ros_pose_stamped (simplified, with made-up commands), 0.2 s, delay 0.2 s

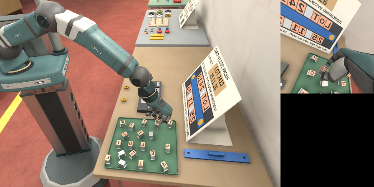R 377 611 91, -18 -11 -98, 60 78 -20, 11, tips 15 27 125, 15 63 126, 7 44 71. Base. Camera 885 461 671, -77 11 -63, 18 98 -5
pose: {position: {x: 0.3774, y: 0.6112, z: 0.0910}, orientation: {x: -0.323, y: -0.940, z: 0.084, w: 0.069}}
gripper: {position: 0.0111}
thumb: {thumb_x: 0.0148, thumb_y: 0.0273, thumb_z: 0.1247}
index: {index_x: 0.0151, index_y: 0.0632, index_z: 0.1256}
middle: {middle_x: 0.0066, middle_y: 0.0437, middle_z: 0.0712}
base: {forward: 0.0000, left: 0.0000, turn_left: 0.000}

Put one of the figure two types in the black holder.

pose: {position: {x: 0.3520, y: 0.5902, z: 0.0918}, orientation: {x: -0.524, y: -0.817, z: 0.153, w: 0.185}}
gripper: {position: 0.0000}
thumb: {thumb_x: 0.0150, thumb_y: 0.0299, thumb_z: 0.1239}
index: {index_x: 0.0152, index_y: 0.0608, index_z: 0.1251}
middle: {middle_x: 0.0065, middle_y: 0.0436, middle_z: 0.0710}
base: {forward: -0.0001, left: 0.0000, turn_left: 0.000}
